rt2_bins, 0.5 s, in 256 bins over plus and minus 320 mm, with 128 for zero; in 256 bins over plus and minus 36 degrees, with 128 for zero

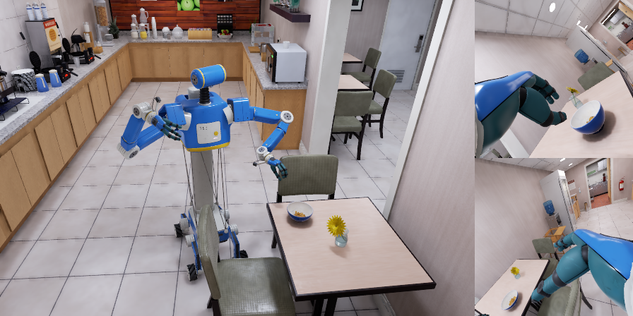R 525 -260 1342, 22 86 -47, 97 -25 1, 96, tips 15 -12 123, 21 106 124, 4 106 125. L 525 328 953, 70 16 -69, -68 -16 -72, 31, tips 15 -24 125, 22 -70 125, 4 -70 125. Base. Camera 1967 -509 2000, -82 31 -49, 35 94 1

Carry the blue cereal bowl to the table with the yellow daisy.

1 128 128 128 128 128 128 0 128 128 128 128 128 128 128 128 128 128 128 128 128 128 128 171 128 128 128 128 128 128 128 128 128 128 128 128
